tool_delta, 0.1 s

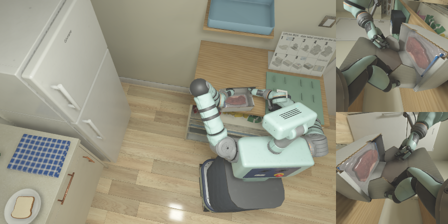R 540 1227 756, -2 72 69, -97 -17 15, 1, tips 12 26 103, 17 35 103, 4 44 101. L 375 1228 750, -2 72 69, -97 17 -20, 2, tips 11 -24 103, 17 -34 102, 4 -44 102. Base. Camera 2250, -1 90 44, 100 1 0

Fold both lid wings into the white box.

R511495505498487492499t504526490i498485491m500500500 L510505505503487508498t504474490i498514492m500500500 B500500500
